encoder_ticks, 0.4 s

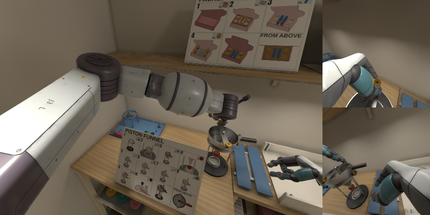R joints 58 100 -80 119 17 1 125, 518 -445 176, 27 71 -65, 93 -36 0, 10, tips 21 37 153, 23 80 154, 8 54 93. L joints 110 6 -108 94 50 -69 140, 728 -254 270, 23 -47 -85, -89 -46 2, 14, tips 21 -34 154, 23 -82 155, 8 -54 93. Torso joints 553. Base. Camera 138 10 696, 85 9 -52, 10 -99 0
2702,3181,1135,3404,2239,2058,3468,10,21,37,153,23,80,154,8,54,93,3298,2121,824,3116,2615,1261,3643,14,21,-34,154,23,-82,155,8,-54,93,553,0,0,2048

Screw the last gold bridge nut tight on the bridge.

2704,3183,1136,3407,2239,2057,3468,10,21,36,153,23,80,154,8,54,93,3281,2057,848,3072,2640,1087,3763,14,21,-34,153,22,-82,155,8,-55,93,552,0,0,2048
